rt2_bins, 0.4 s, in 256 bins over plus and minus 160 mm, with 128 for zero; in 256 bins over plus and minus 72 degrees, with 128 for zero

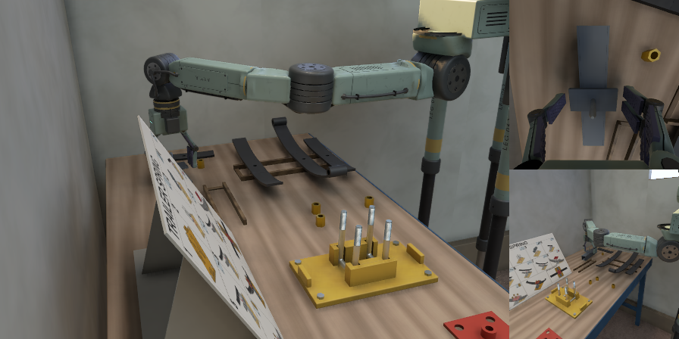R 861 -183 52, 1 0 -100, -99 -11 -1, 91. Base. Camera 995 984 515, -27 -88 -39, -95 30 -3

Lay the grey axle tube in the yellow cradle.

0 128 128 128 128 128 128 121 128 128 128
